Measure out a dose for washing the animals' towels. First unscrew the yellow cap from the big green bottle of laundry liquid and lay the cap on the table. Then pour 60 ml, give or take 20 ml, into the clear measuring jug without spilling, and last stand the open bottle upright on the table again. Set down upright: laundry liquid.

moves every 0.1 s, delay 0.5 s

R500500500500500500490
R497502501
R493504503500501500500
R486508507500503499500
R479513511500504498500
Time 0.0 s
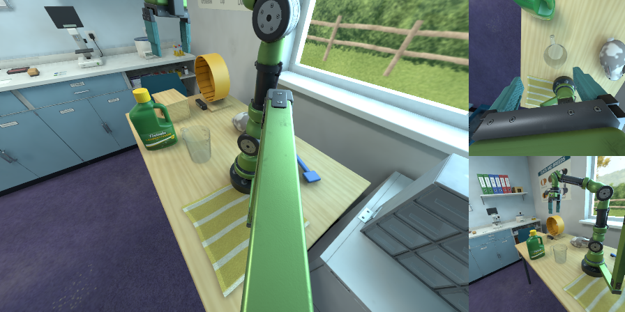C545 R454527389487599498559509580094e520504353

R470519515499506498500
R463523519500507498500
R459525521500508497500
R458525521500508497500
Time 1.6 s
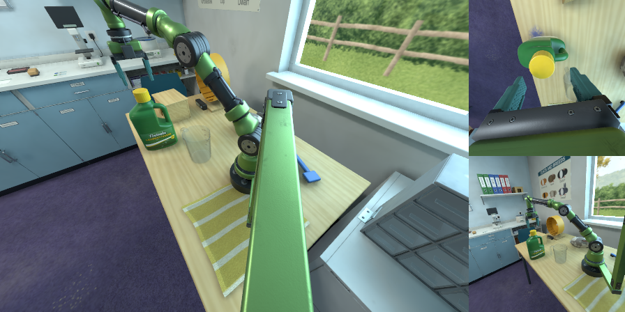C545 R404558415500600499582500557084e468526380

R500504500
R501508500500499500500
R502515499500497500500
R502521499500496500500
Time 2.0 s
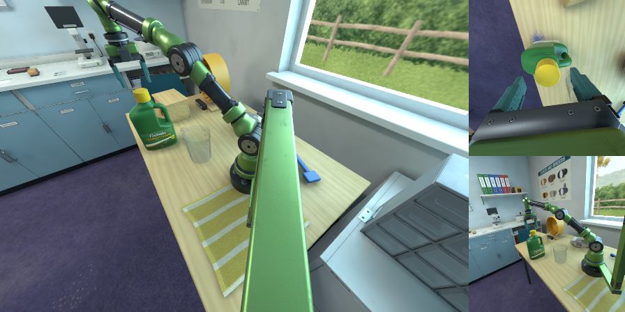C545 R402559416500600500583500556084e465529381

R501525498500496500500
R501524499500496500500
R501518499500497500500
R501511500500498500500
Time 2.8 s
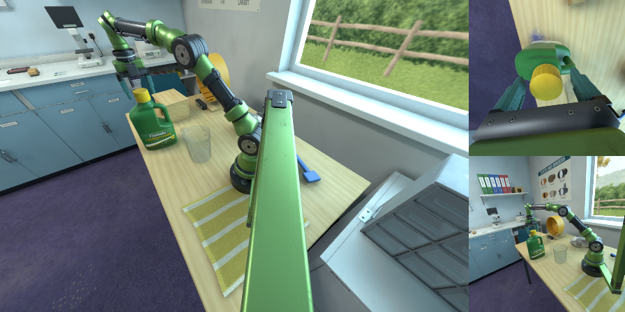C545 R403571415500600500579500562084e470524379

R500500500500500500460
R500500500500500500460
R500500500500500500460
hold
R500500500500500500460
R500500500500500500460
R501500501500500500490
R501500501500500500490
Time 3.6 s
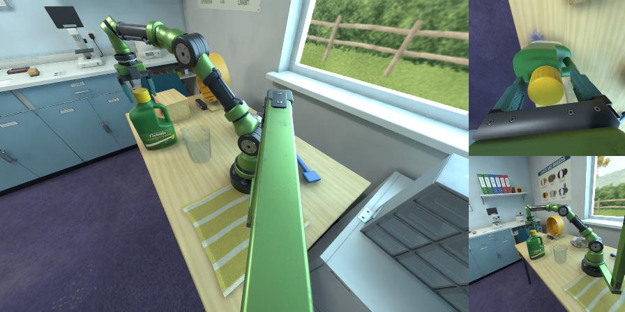C545 R403573415500600500578500562084e471524379

R501500501500500500490
hold
hold
hold
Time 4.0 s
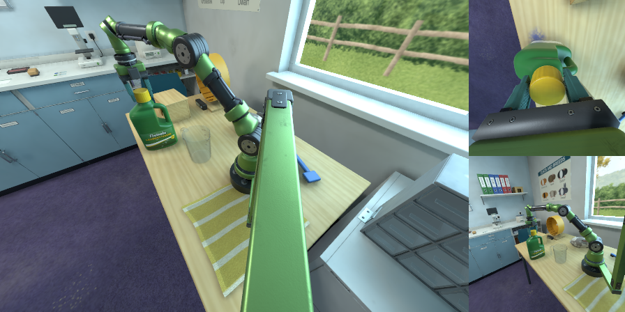C545 R402573415500600500578500563060e471524379

hold
R500504500
R500508500
R500512500500499500500
R500515500499497501500
R500516500499493500500
R500516500499489500500
R500516501499483500500e503500506
R500516501500478500500e503500507
R501515501500473499500
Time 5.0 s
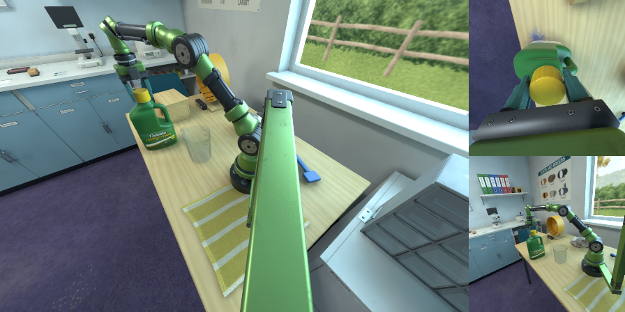C545 R402573415500600501578499563060e471523378

R501515501500470499500
R501515502500466499500
R501515503500463499500
R501515503500460499500
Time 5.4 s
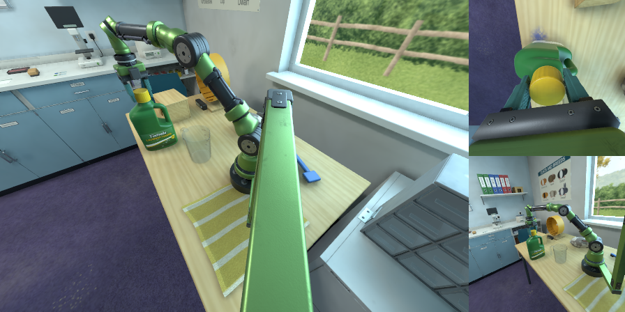C545 R402573415499600500567500574060e472523380

R501515504500458499500
R502513504500455499500
R502511505501451499500
R502509505501448499500
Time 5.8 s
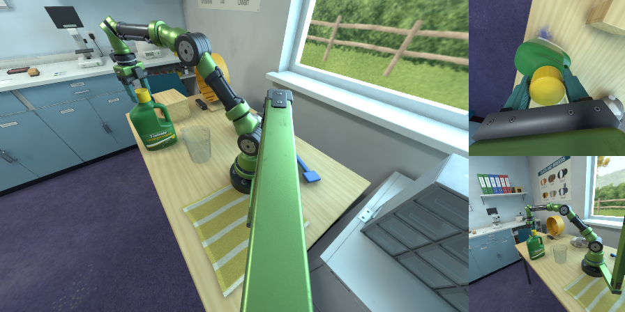C545 R402573414499600500535500594060e472523380

R501507506501446499500
R501506506501447500500e503502510
R501505505501448501500
R500505504501448501500
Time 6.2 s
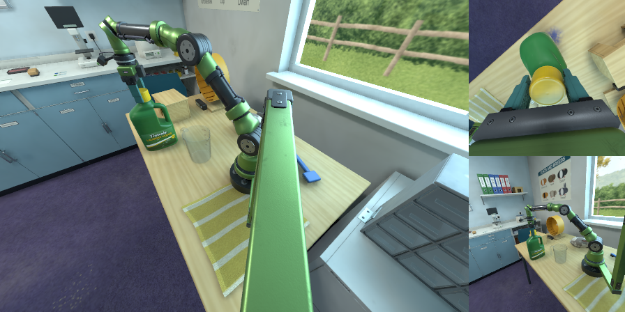C545 R402573414499600499466500594060e473523382

R499505504501447501500
R499505504501447501500
R500505503500448501500
R500505502500448501500
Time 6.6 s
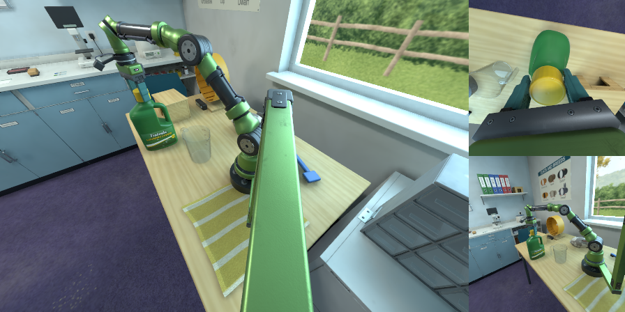C545 R402573414501600499410501544060e473524385

R499505501500448501500
R499505501500447500500e502503508
R499505500500447499500e501504509
R500505500500448499500
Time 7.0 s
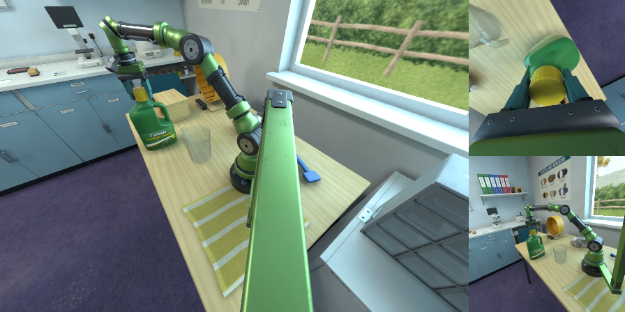C545 R402573415501600500405501469060e474525386

R500505499500448499500
R500505499499447499500
R499505499499447498500
R499505499499448498500
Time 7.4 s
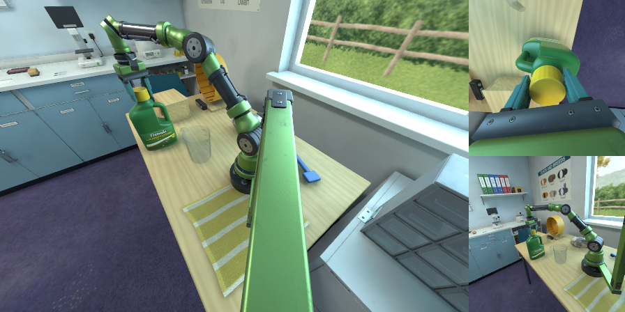C545 R402573415499600500444500417060e475525388

R500505498500448499500
R500505498500447499500
R499505498500447499500e500504506
R499504498500447499500e500504506
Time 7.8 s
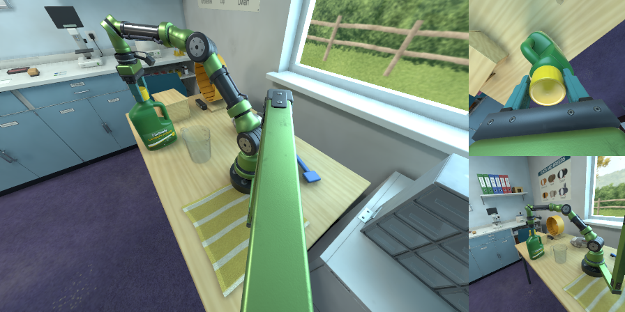C545 R402573415499600501516501401060e476525390

R500503498500449499500e500503505
R499502498500459499500
R499500498500471500500
R499498498499484500500
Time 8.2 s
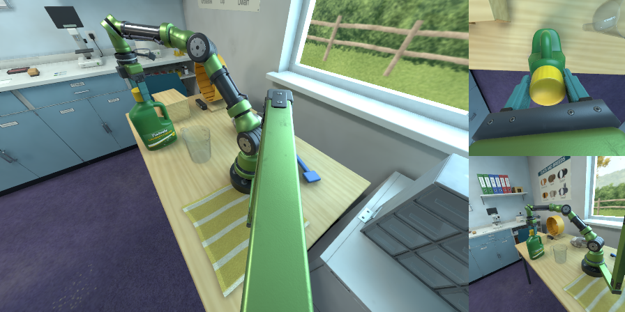C545 R402573415499600500580501440060e476526391

R500496498
hold
R499498498
hold
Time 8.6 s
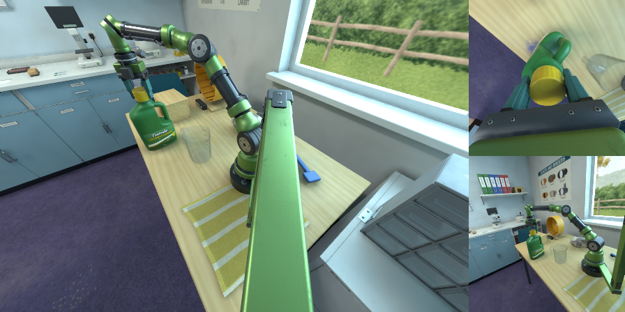C545 R402572416500600501600500505060e476527393

hold
R500493498500501500505
R500485498500503500500
R500476498500504500500
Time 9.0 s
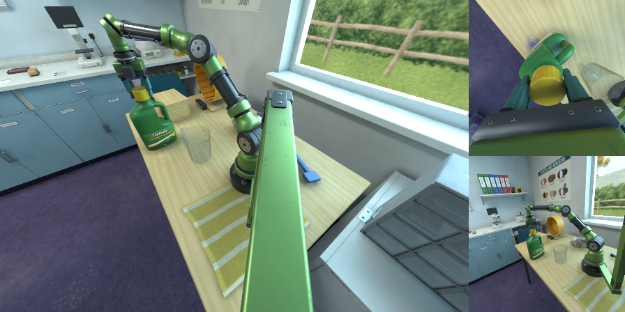C545 R402572415500600500598500519060e476528393

R500470498500506500500
R501464495500507500500
R504464492500508500500
R509477482500507500500
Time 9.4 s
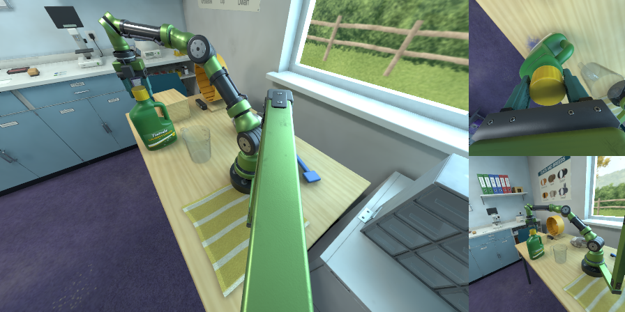C545 R402570415500600500598500518060e475528393

R514493474500505500500e529476498
R517500469500503500500
R521503461499503500500
R526505453499504500500
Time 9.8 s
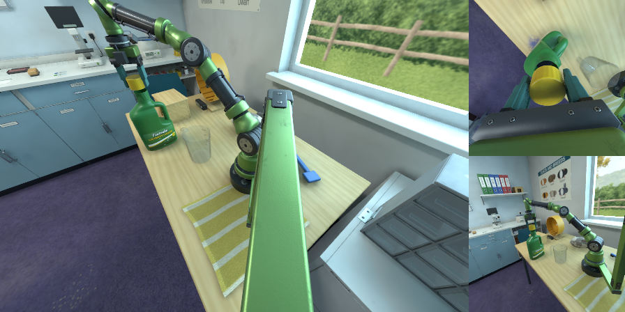C545 R403558415500600500600500510060e471529388

R529507448500505500500
R530508446500505499500
R530508446499505499500
R530509447499505499500
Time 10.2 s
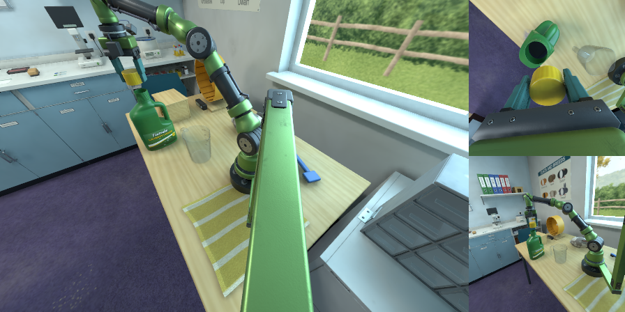C545 R409553403500600500600500501060e483518384

R529514448500505499500
R527521450500506500500
R524530455499507500500
R521540461499508500500
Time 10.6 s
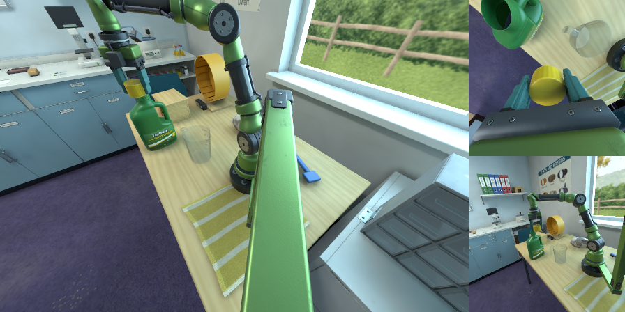C545 R421556380499600500600501494060e500508370

R517548470500509499500e510501479
R512554480500510500500
R506558489500510500500
R502560495500509500500
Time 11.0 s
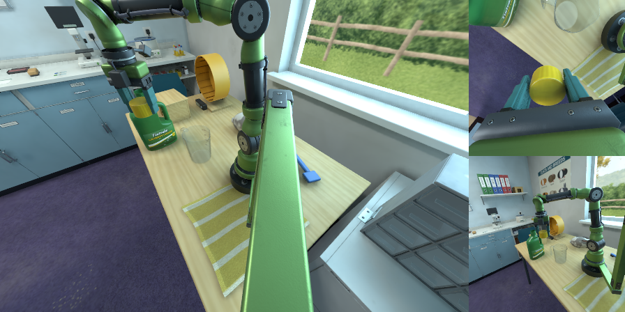C545 R433563358499600501599501486060e512505351

R500560499500509500500
R499560499499509501500
R499558499500508501500
R500553500500508501500
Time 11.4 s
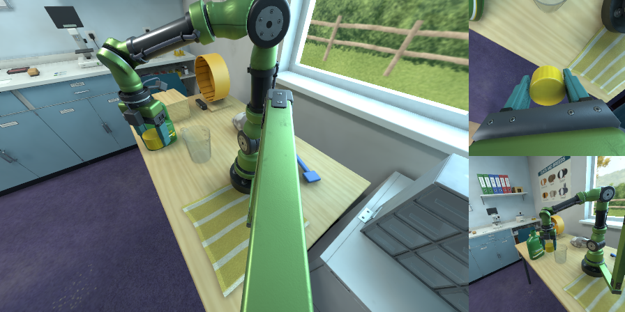C545 R439582347500600501597500474060e514505346

R500544500500507501500
R500534500500505500500
R499525501500503500500
R499520501
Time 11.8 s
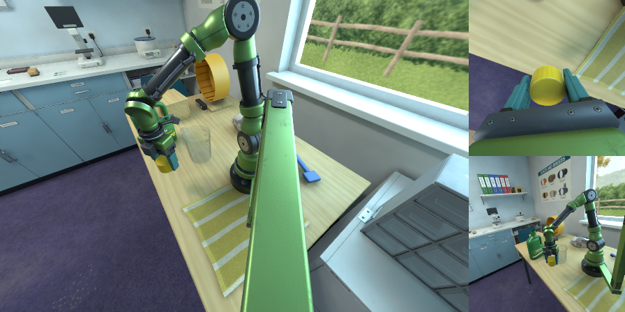C545 R439608346501600500592499461060e500507366

R500516500
R500512500
R500507500
hold
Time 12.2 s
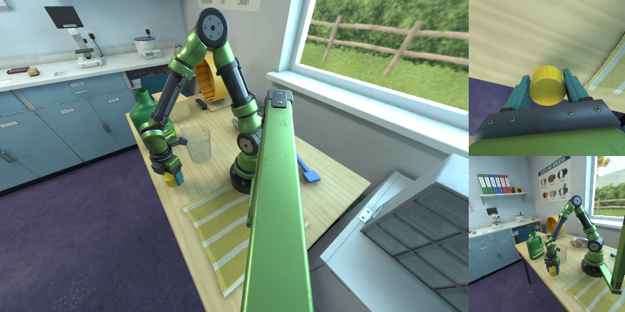C545 R439629346500600500588500452060e483514374

hold
R500501500501500500534
hold
hold
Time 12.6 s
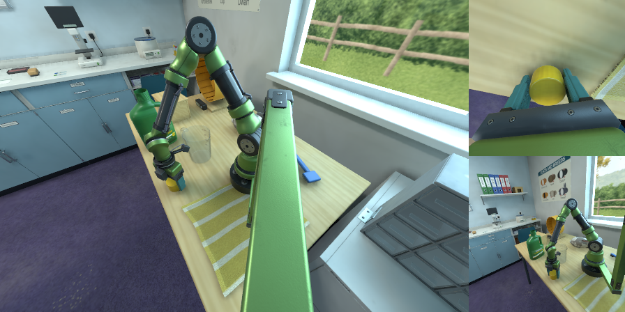C545 R439635346500600500588500452060e479517374

hold
hold
hold
hold
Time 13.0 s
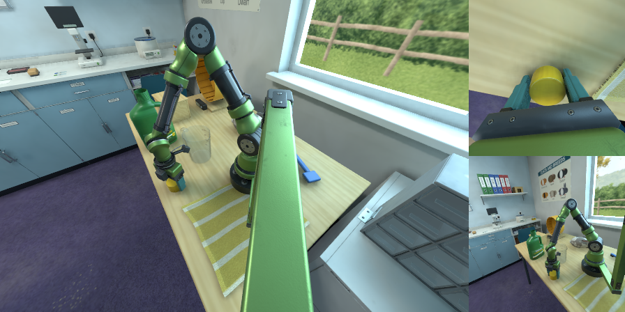C545 R439635346500600500588500452060e479517374

hold
hold
hold
R500495500499501500500
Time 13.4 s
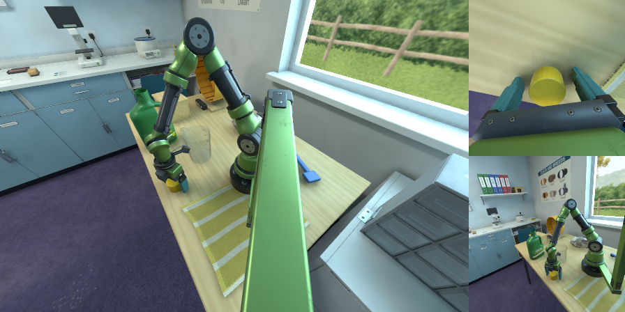C545 R439636346500600500588500452094e478517374

R500488500
R500477500499501501500
R499466500498502502500
R499453500497504503500
R499445500497504504500
R499445499497504503500
R500449499497504502500
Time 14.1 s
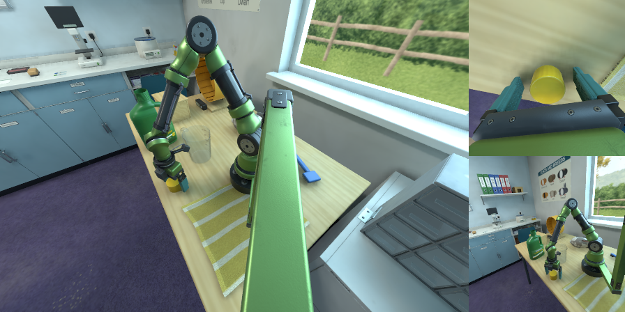C545 R439633346500600500587500451094e480516374

R499449500497504502500e539497436
R498443500496504503500e533503447
R496437504495504504500
R493437513495505504500
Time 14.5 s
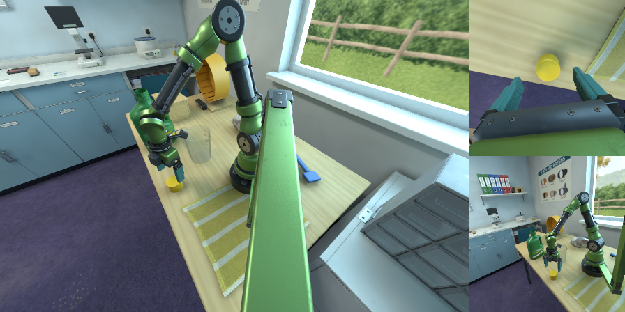C545 R439614346495600496585503447094e499507368

R490443525495506504500
R486453538495506504500
R482466549495506504500
R479479556495505504500
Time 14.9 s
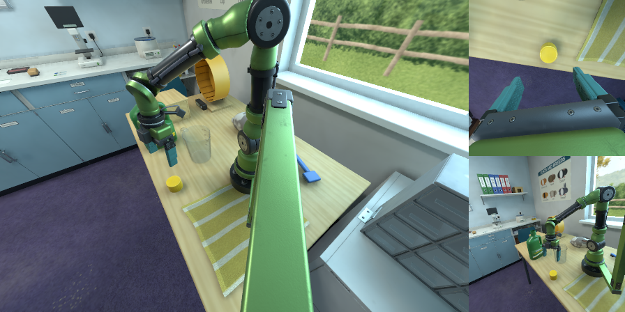C545 R438591346491599492581503442094e516505343

R478489560495505504500
R478497561496505503500
R478500561496505503500
R478501561496504503500
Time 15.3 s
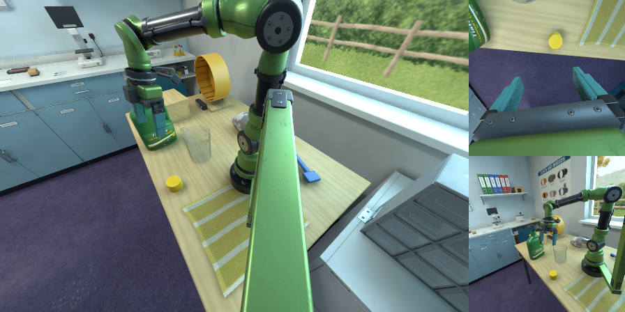C545 R434567355483598486576504435094e518506341

R478501560496504503500
R479502558497504503500
R481501553497504502500
R484501544497503502500
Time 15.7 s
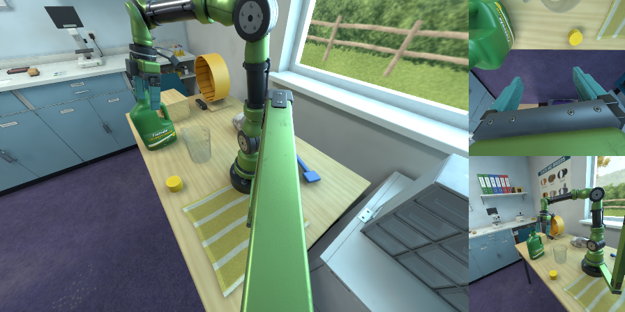C545 R425561380477595481571503430094e509505359

R487501532498502502500
R492501521499502501500
R496500512
R498500505
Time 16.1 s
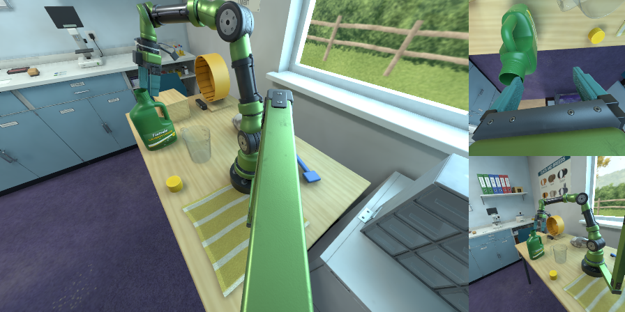C545 R416561406472593476567501426094e499510379

R499500501
hold
hold
hold
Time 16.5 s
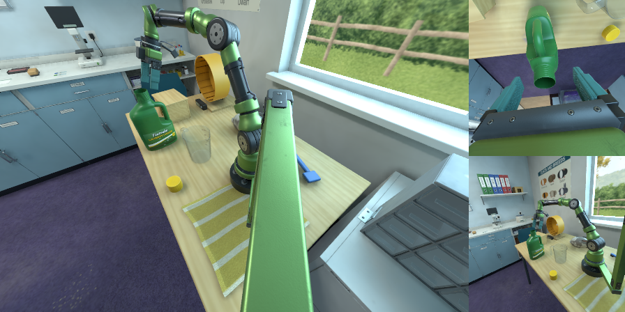C545 R411562421469592474564500423094e492518391

R499504499498500502500
R497510498497501505500
R495520495494501508500e508496499
R493528493491502511500e506497498
R491534493489502513500e503499500
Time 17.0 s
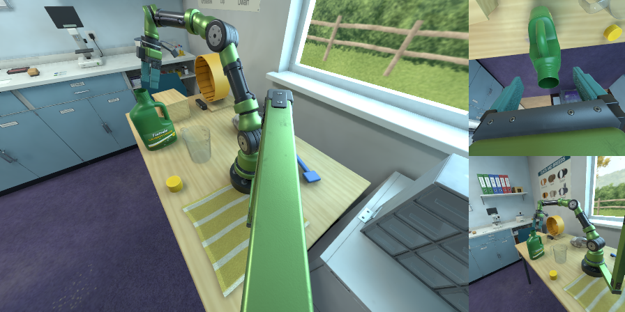C545 R411562422469592474564500423094e491518392

R490535493490502513500e500502503
R490534492491501511500e498505507
R490531491493500509500
R491525492496500506500
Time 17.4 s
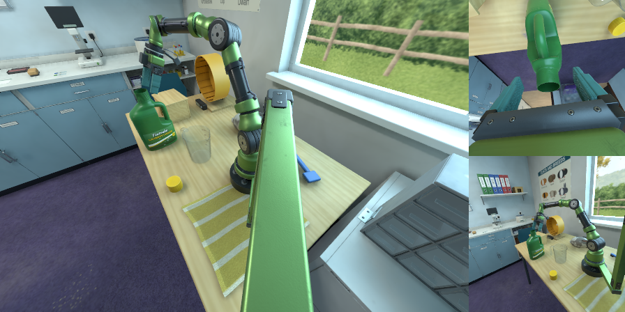C545 R409570420459585467563500422094e494517392

R493519494498500503500
R495514496
R496510497
R497506498
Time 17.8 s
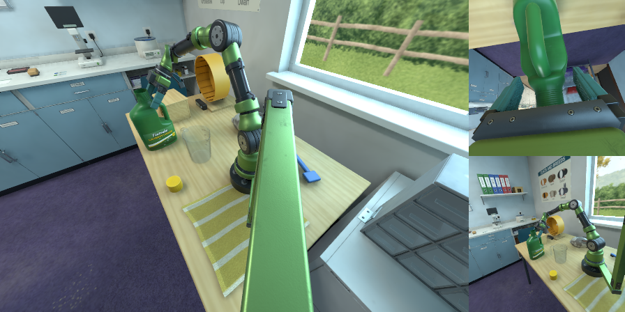C545 R405583417446573458561500421094e494518393

hold
hold
hold
R500499500500500500460
